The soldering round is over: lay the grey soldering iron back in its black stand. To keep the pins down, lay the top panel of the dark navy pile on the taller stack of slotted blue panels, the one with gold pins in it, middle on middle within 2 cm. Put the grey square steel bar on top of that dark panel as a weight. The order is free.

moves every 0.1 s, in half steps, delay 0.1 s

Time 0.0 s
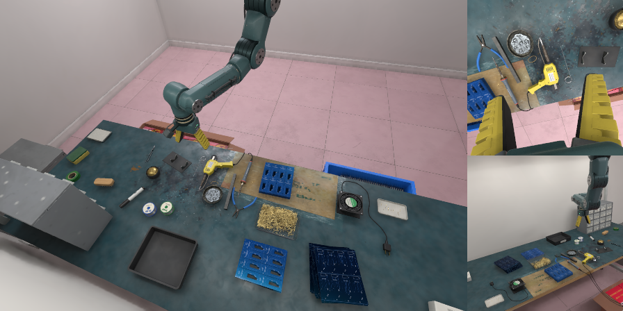C551 R448658392500600500406500535092e507593438

hold
B500505500
B500517500
B499533500
B499546500
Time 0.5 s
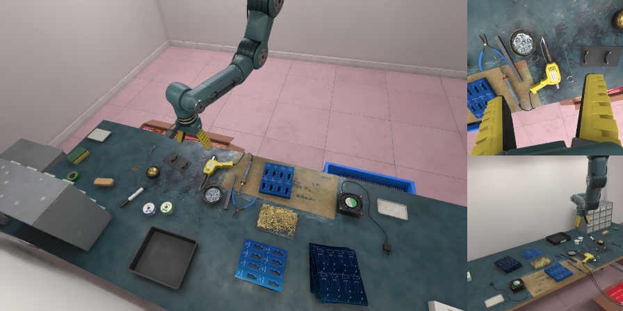C551 R452658391500600500406500535092e509593437

B500553499
B500554499
B499548500
B499537500
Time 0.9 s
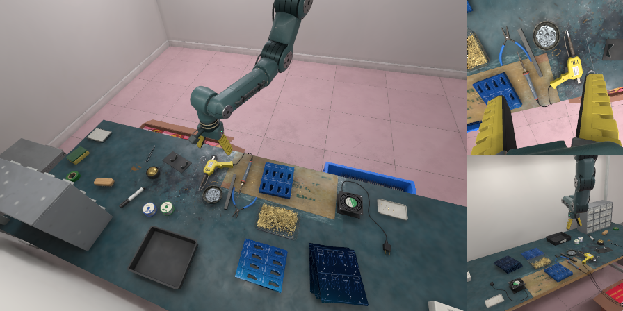C551 R473658383500600500406500535092e529593430

B499521500
hold
hold
hold
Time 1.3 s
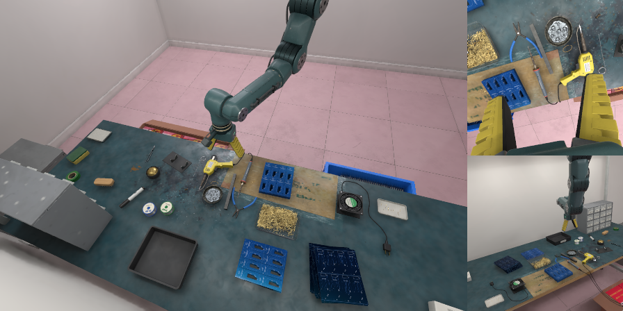C551 R480658381500600500406500535092e539593427

hold
hold
hold
R513494488499494502460
R527486471496486507460
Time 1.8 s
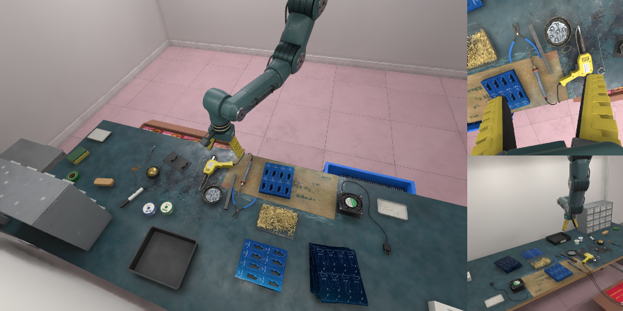C551 R480658381500600500406500535092e539593427

R548476452493476511460
R562466437491468513460
R573462424490462516460
R578460418489458518460
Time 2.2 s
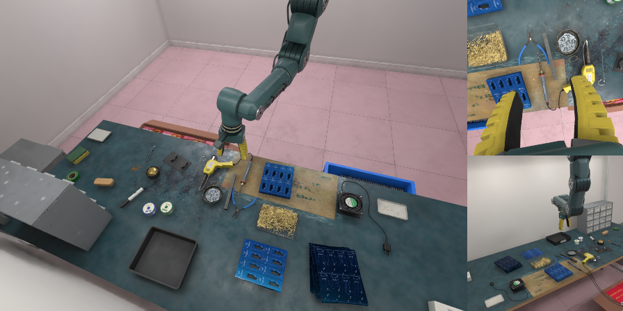C551 R491652369492599494402493516053e546594430

R581458417487458519460
R581458417487458519468
R581458417486458517500
R581458417488458516500
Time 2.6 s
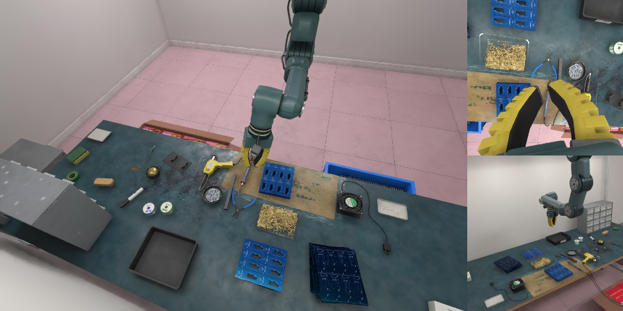C551 R507644354482597483402480490005e549594431

R581458417489456518500
R581456415487456519500
R581456417486458517500
R581458417488458516500
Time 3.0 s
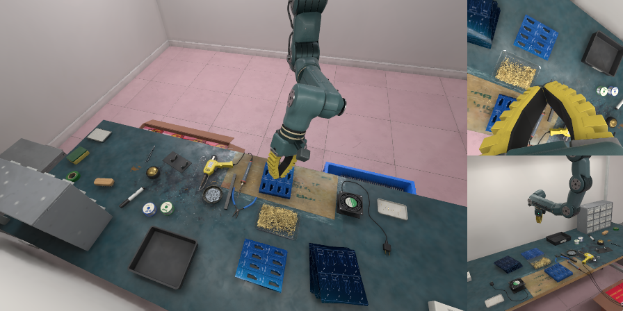C551 R524635336477592468414465462000e551593426

R581456415488458516500
R581456417489458518500
R581456417487458519500
R582458419486458517500
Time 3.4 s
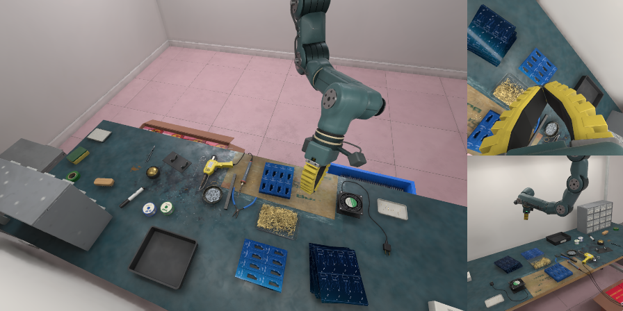C551 R544625316478585452438450440000e557590415

R582458419486458517500
R583458416489456518500
R581456417489458518500
R578458420488460516500
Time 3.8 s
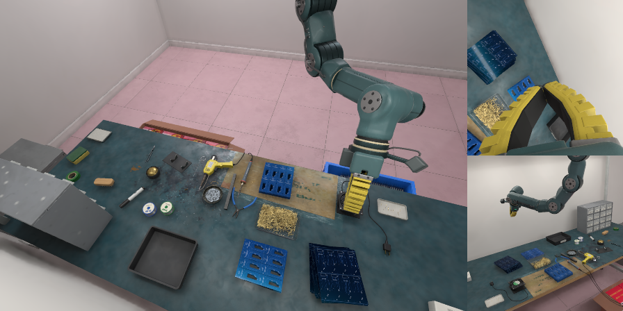C551 R562615298484577439467437430000e564584404

R568466434490464514500
R553472446491472511500
R534482467494482508500
R518490482497488503500
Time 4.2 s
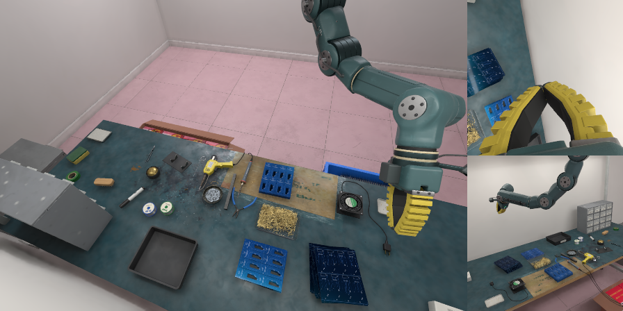C551 R576608284492572431490430429000e568578396

R506498494498494501500
hold
hold
hold
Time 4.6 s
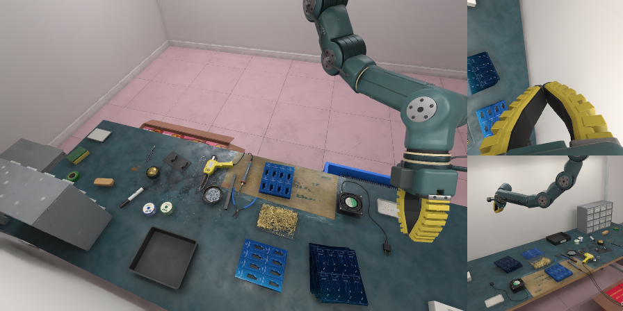C551 R577607283494571429493429430000e568578396

hold
hold
R498500499
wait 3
R500502500
R500508500e502510499
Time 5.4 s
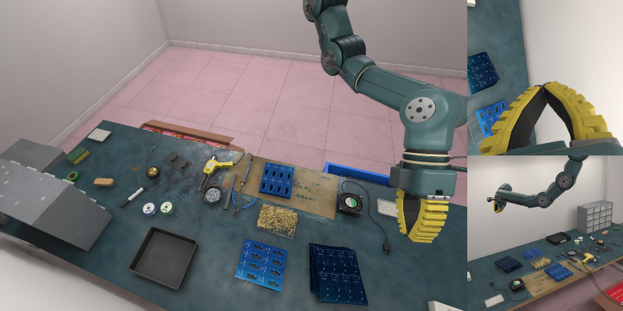C551 R577607283494571429493429430000e568578396

R500514500e502516501
R500520500e500524500
R500526500e500528500
R501536502e500536500
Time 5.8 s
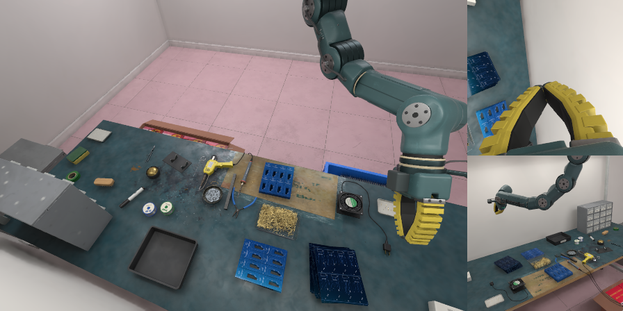C551 R577612283494571430493429430000e568583396

R500540500e500542500
R500548500e500548500
R500552500e500548500
R500558500e500548500
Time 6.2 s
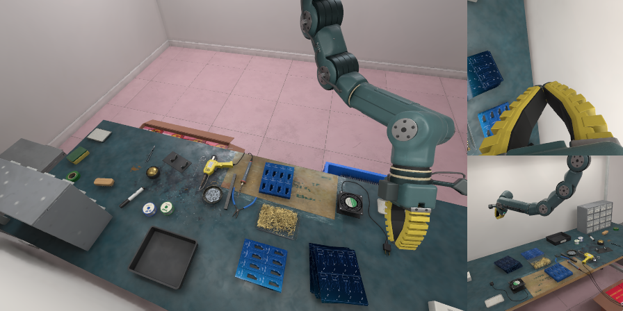C551 R577621283494571430493429430000e568590396

R500554500e500548500
R498550501e500546500
R500540500e500544500
R500544500e500544500
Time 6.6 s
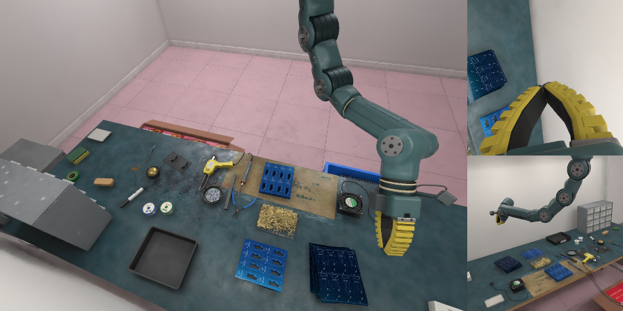C551 R577632283494571430493429430000e568600396

R500544500e500544500
R500542500e500544500
R500542500e502544499
R500546500e500544500
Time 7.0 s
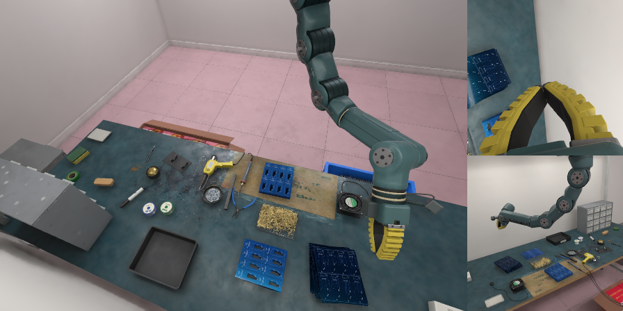C551 R577642283494571429493429430000e568612396

R500544500e500544500
R500542500e502544499
R500540500e502544499
R500544500e500544500
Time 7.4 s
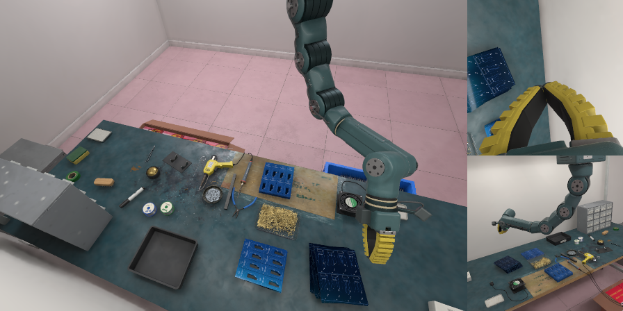C551 R577651283494571429493429430000e568619396

R500546500e500544500
R500544500e500544500
R500544500e500544500
R500546500e500544500
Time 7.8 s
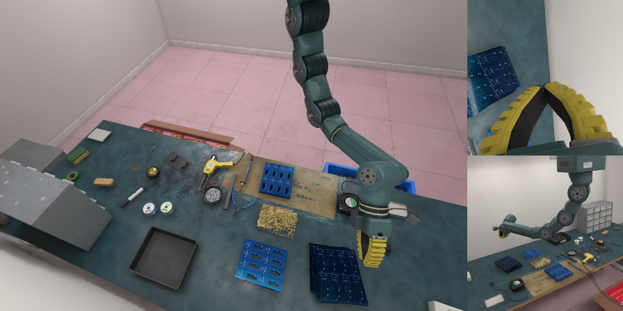C551 R577661283494571429493429430000e568631396

R500544500e500544500
R500542500e500544500
R500540500e500544500
R500542500e500544500
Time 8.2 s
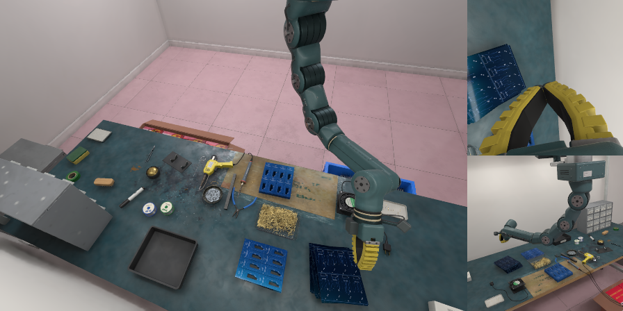C551 R577671283494571429493429430000e568640396

R500546500e500544500
R500544500e500544500
R500546500e500544500
R500544500e500544500
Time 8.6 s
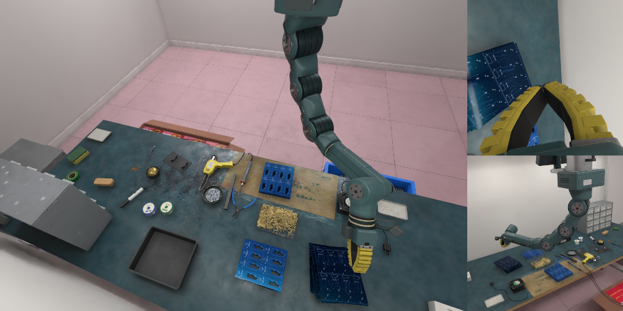C551 R577679283494571429493429430000e568648396

R500544500e500544500
R500540500e500544500
R500542500e500544500
R500542500e500544500
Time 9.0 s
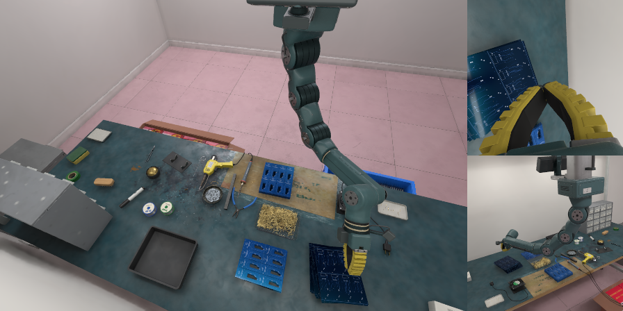C551 R577688283494571429493429430000e568657396

R500538500e502542499
R500530500e501540498
R500522500e502528499
R500516500e500516500
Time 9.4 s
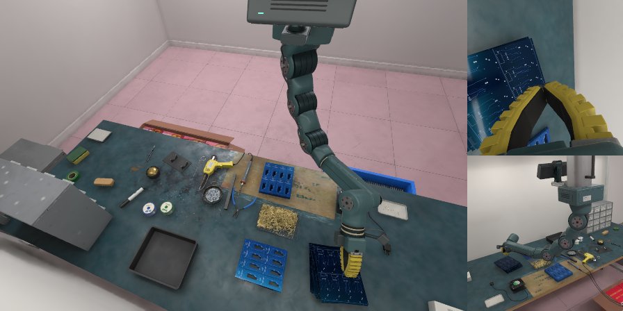C551 R577696283494571430493429430000e568666396

Re500506500
hold
hold
hold
R500506500
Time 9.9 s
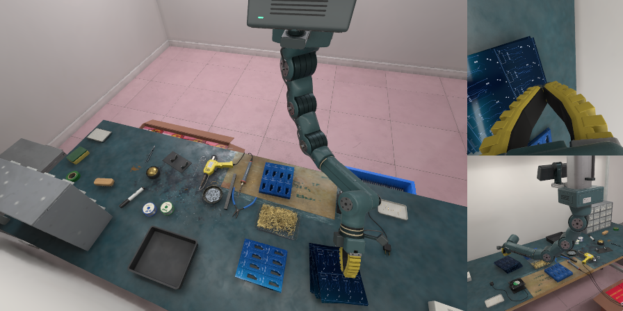C551 R577697283494571429493429430000e568668396

R501526496
R500548492
R500562492
R500562492501500502500
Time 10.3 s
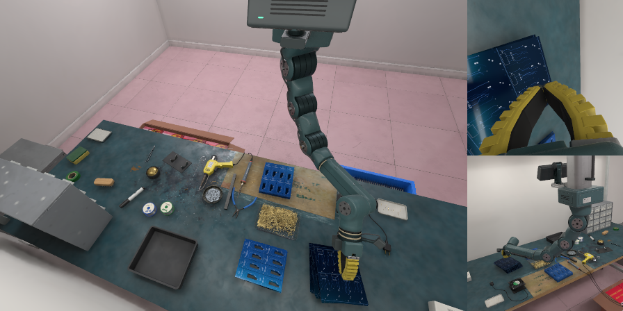C551 R577706281494571430493429430000e568668395

R500550494
R501534498
R502522512
R503512524
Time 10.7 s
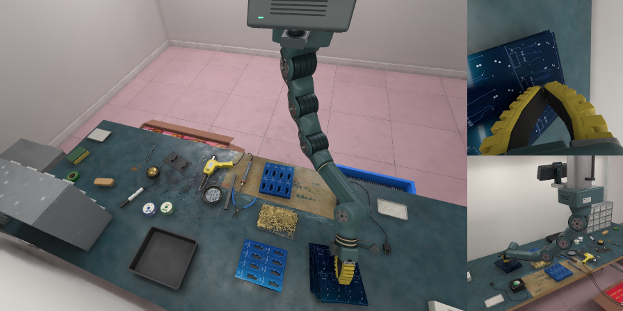C551 R577714281493571430494429429000e569668394

R504506532
R503506539
R503506543
R503504543
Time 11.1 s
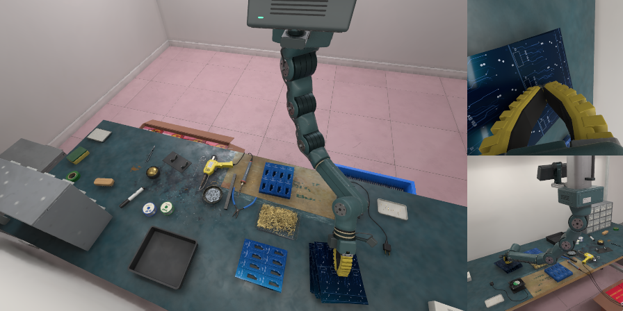C551 R578714287493570429494429430000e568672400

R503496537
R502486533500502500524
R503472537494502500500
R504466547485500500500
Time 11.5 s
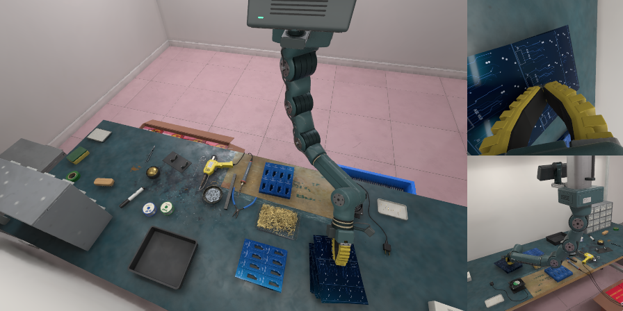C551 R578711296493569428493428431000e565677410

R506480569474500504500
R507490586464500505500
R508500596461500503500
R508502588461500503500
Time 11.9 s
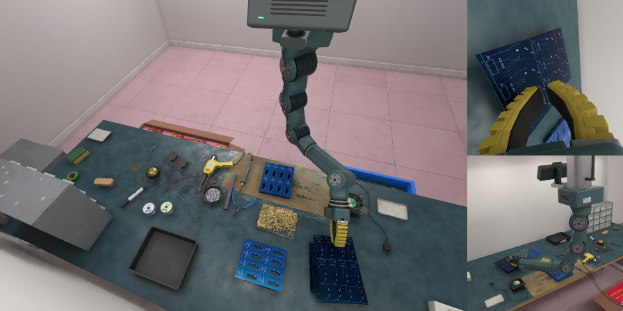C551 R580708311491554416495416446012e560683425

R508520560468500504500
R505542532476498503500
R503550510484498501500
R502544499490498501500
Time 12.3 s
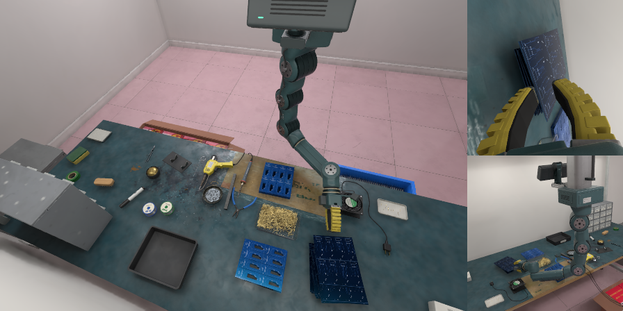C551 R581715322490535407497406466025e552686440

R501526496
hold
hold
hold
R498500486
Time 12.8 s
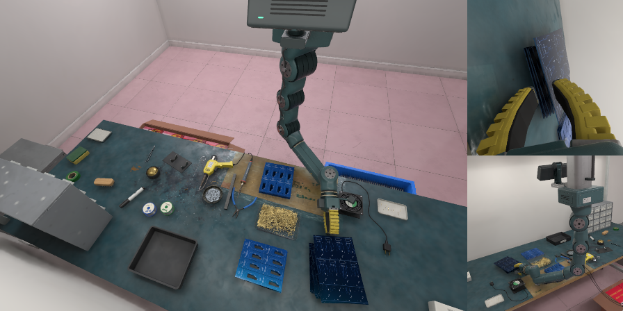C551 R581718321491533406498405467025e552686439

R498500471
R497500463
R498500465
R496502468
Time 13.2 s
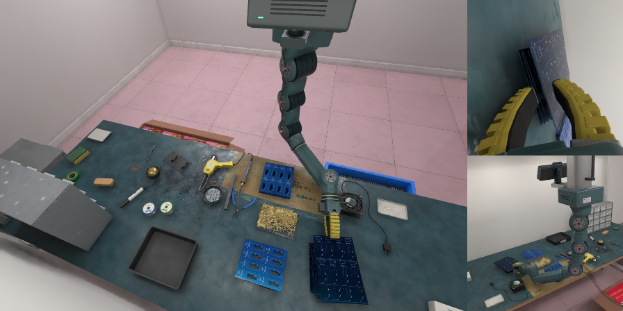C551 R580718315491533406498405467025e555686434

R498500471
R499500484
hold
R500500500
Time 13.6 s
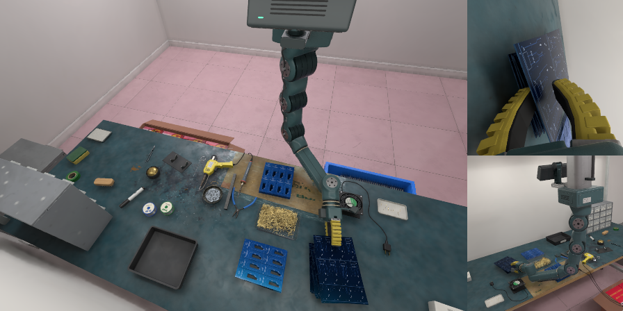C551 R580718310491533406498406467025e556686431

R500500500500498500475
hold
R498500501
hold
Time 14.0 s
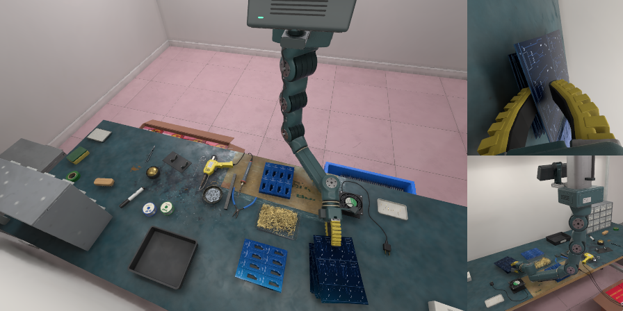C551 R580718310492533406498406467011e556686431

hold
hold
hold
hold
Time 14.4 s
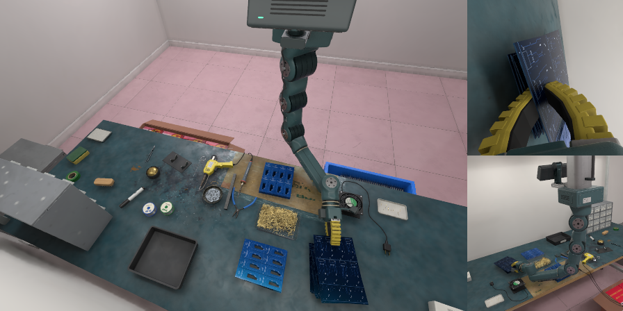C551 R580718310492532406498405468001e556686431

hold
hold
R501504502
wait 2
R500482500494500500500
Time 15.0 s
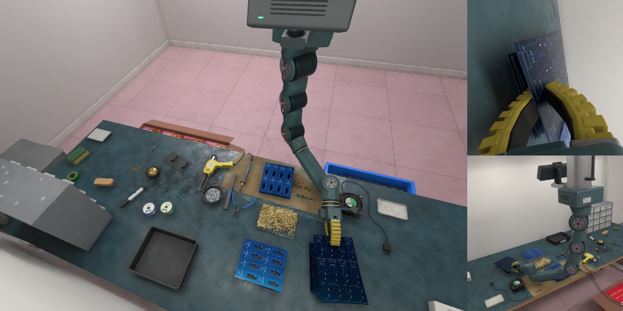C551 R580718311492532406498405468000e556686431

R500458500485500500500
R500434500479500500500
R501422504475502501500
R504426528478504503500
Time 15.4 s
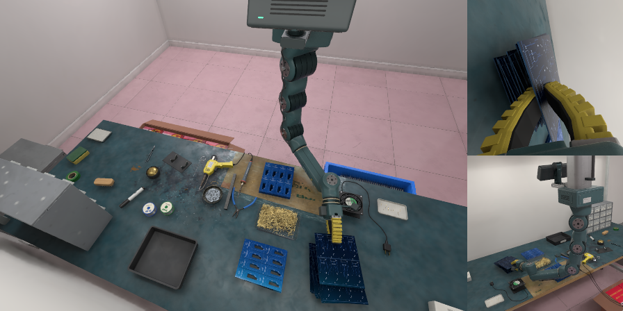C551 R580708311491522403498402479000e555686434

R507440558482504503500
R511466591488506502500
R510488610494508500500
R511498620498510501500
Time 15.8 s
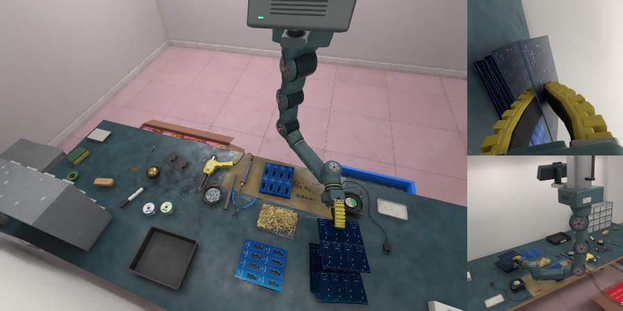C551 R581698322488512401499401488000e551686442

R511500620500510500500
R511502620500510500500
R511502620498508501500
R511502620498508501500
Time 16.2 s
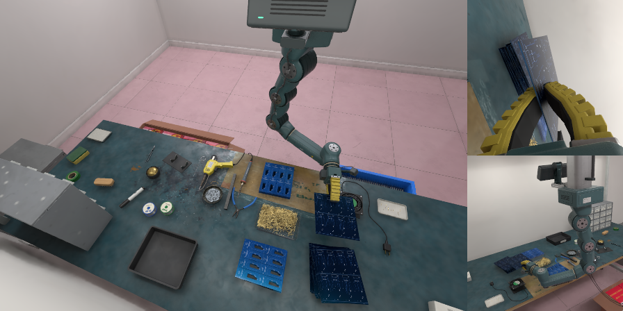C551 R584698348482511402498401489000e539685452

R513500617500510500500
R512500607501510502500
R511500591501508502500
R505502565500506500500
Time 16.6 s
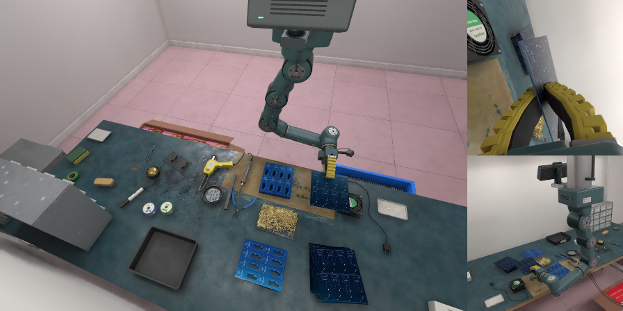C551 R586697375475511404498401490000e529683444

R505502543500506500500
R502502520
hold
hold
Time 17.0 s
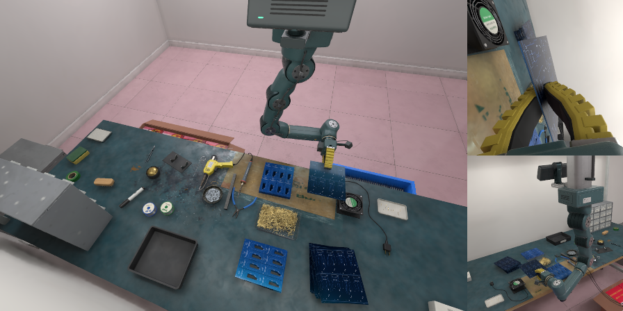C551 R587698383473511404497401490000e530683441

hold
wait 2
R502498499
hold
hold
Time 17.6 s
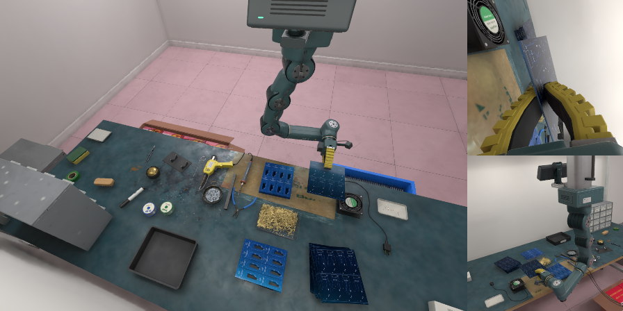C551 R587698383472511404497401490000e530683441

hold
B500499500
B501492500
B501479499
B500464499
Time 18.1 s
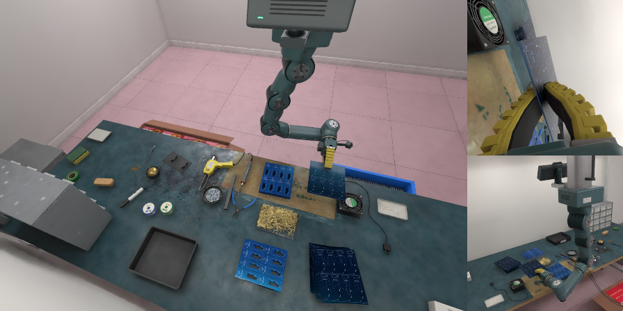C551 R586697383472511405497401490000e527684442

B500452498
B501444498
B502440498
B502440498
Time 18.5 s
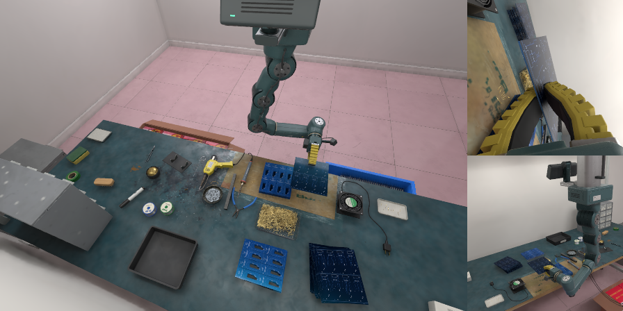C551 R565698391472511405497401490000e506683450

B501445498
B501453499
B501465499
B500479499
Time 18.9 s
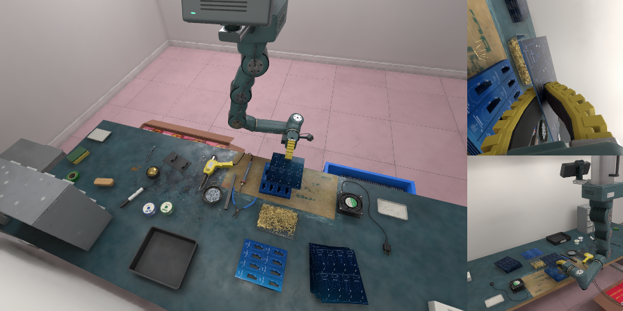C551 R545698398472511405497401490000e489683456

hold
hold
hold
hold
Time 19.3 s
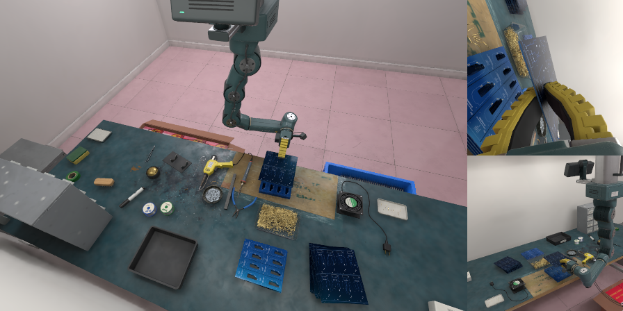C551 R540698399471511405497401490000e484683458

hold
hold
R499518503502498499500
R498536507504496499500
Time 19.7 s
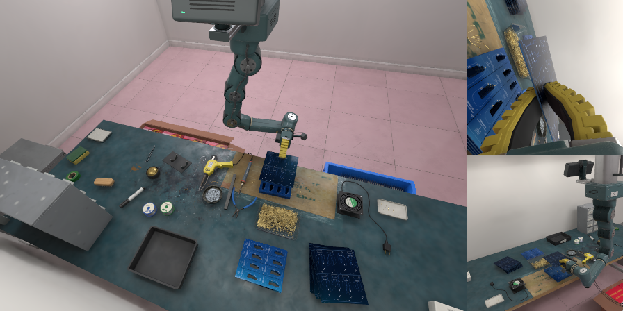C551 R540698399471511405497401490000e485683458

R496546508504494499500
R496546508506494498500
R498540507513498496500
R500530506525500492500
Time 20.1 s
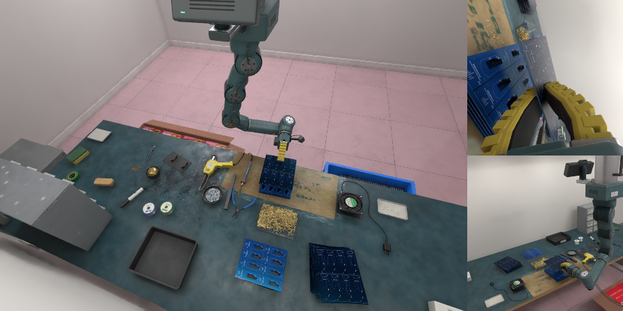C551 R540706401475514404497401487000e483683457

R504522505529500493500
R502520506529500493500
R502518506525500494500
R502514506523500493510
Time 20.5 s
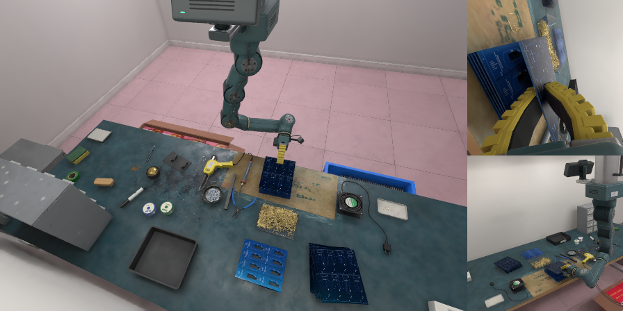C551 R540713402476536410491407465000e481682456

R501506502527500493507
R497496499531500492521
R499494498533500492500
R499498498533500492518
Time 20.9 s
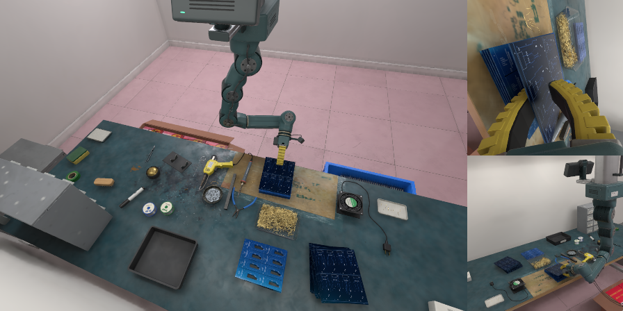C551 R540714402478552417487415449016e479682457

R499500496533500492500
R499502496533500492512
R499504496533500492500
R501504497531500492500
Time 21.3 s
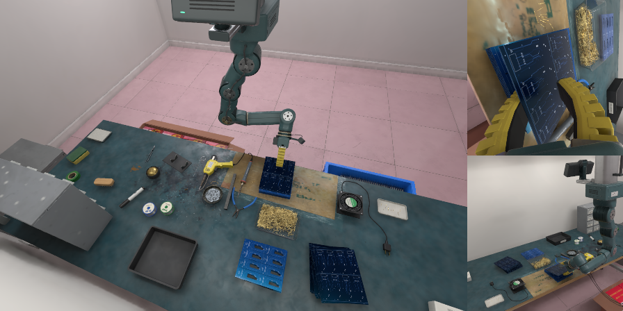C551 R540714402482572433482431430044e480681461

R504504507519500494500
R505506517
R504508520
R504510518
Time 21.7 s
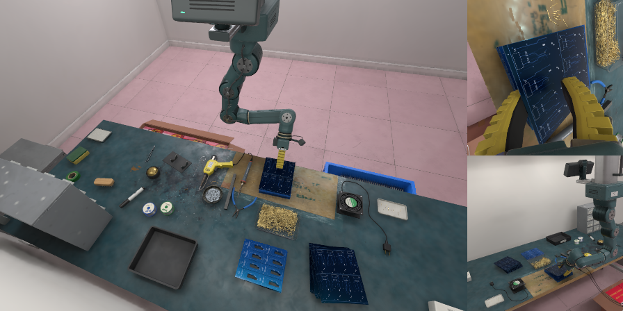C551 R540715403486582444480443421047e482681463

R505512515
R503514516
R504510518
R506504519
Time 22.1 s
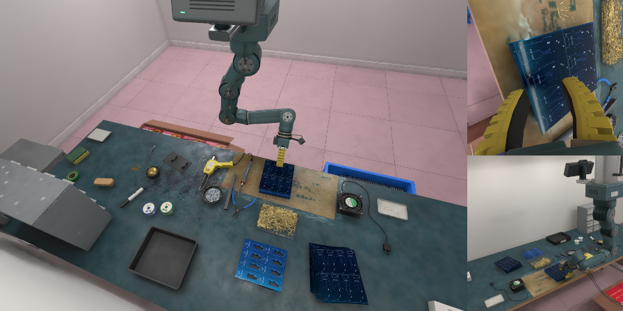C551 R541717407486582444480442421047e480681461

hold
R501500504
hold
hold
hold
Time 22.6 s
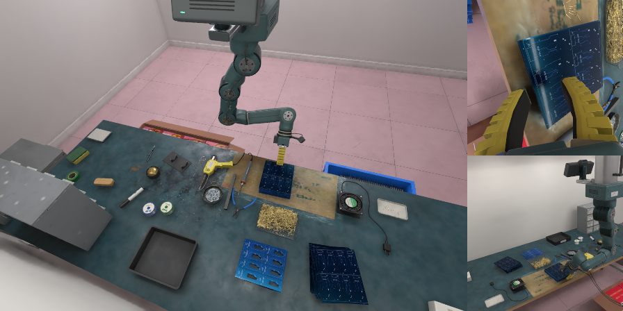C551 R542718409486582444480442421047e479681460

hold
R502500499
hold
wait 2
R499474503504500499500
